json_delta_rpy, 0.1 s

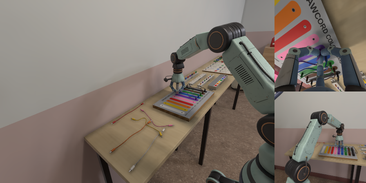R 500 -235 39, -1 0 -100, 49 -87 -1, 3, tips 0 -10 132, 9 5 133, -8 4 132. Base. Camera 53 584 495, 66 -62 -42, -72 -69 -9

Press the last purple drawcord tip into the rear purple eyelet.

{"arm": {"position": {"x": 0.1, "y": -0.8, "z": -1.8}, "grip": 0.10}}
